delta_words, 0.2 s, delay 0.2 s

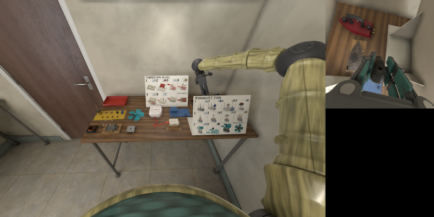R 347 482 762, 43 90 -8, -13 -3 -99, 31. Camera 710, 0 66 75, 100 0 0

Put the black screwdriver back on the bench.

R right 45 down 37 tipaway 1 cw 3 tipright 5 close 8
